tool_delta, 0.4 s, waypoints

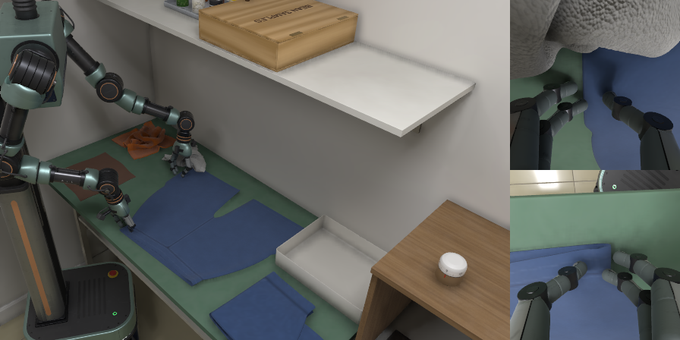R -417 1224 1341, 14 98 16, -72 -1 70, 24, tips 0 -18 146, 12 29 147, -12 16 147. L -269 1224 1685, -13 98 -16, 80 1 -59, 23, tips 0 18 145, 12 -29 147, -12 -16 147. Base. Camera 1243, 2 58 81, 100 -4 0

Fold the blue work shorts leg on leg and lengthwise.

R501494502500501499478t500510500i500500500m500492500 L501504502499500501489t500492500i500500500m500508500 B500500500
